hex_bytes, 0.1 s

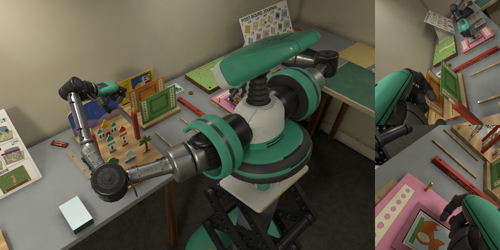R 247 964 1223, 1 100 -1, -75 0 -66, 36, tips 16 13 112, 15 82 113, 7 45 62, -10 43 56, -22 42 51. L -264 730 891, 15 96 21, -56 26 -78, 17, tips 17 -24 107, 17 -69 108, 6 -43 74, -10 -41 66, -21 -39 60. Base. Camera 992, 0 68 73, 100 0 0

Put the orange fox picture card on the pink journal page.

8047FB78D8008008009AB8008008008008008008007F98278047FB8318007ED822800800800800800800D1D800800800800800800800800800800800800800800800800800800
